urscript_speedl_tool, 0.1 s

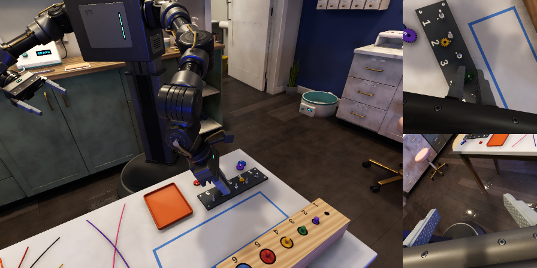R -546 274 707, 84 53 -13, -30 25 -92, 110. L 40 451 436, 48 88 -5, -9 0 -100, 18. Camera 487, -3 53 85, 100 6 0

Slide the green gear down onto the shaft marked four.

speedl(in_tool([0.000, 0.000, 0.000, 0.00, 0.00, 0.00]), a=5) # right
rq_move(0) # right
speedl(in_tool([-0.005, 0.001, 0.017, 0.00, 0.00, 0.00]), a=5) # left
rq_move(255) # left
